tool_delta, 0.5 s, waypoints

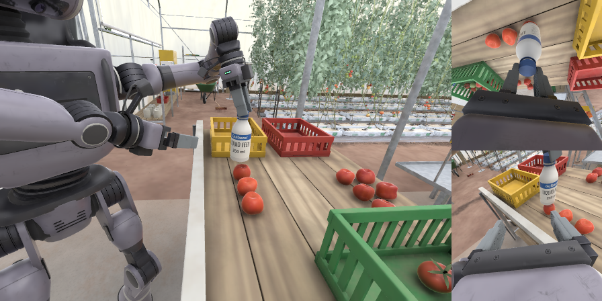R -114 179 475, 50 37 78, 84 1 -54, 94. L 60 127 581, 32 94 -12, 37 -1 93, 32. Camera 356, 2 40 91, 100 -4 0

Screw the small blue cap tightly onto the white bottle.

R496522550464530508500 L546429482500500500468
